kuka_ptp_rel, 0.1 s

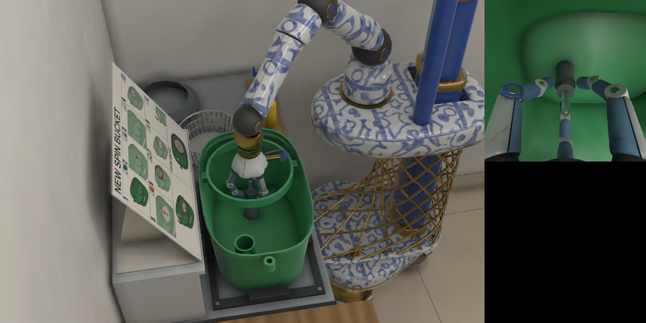R joints -32 38 8 92 -6 50 -18, 461 316 100, 1 1 -100, 49 87 1, 40, tips 0 -28 146, 24 14 146, -24 14 147. Torso joints 528. Base. Camera 592 1432 1386, -7 -69 -72, -99 14 -4

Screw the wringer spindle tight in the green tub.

PTP_REL {A1 1.66, A2 0.09, A3 2.65, A4 0.39, A5 -2.66, A6 -0.04, A7 -9.84}
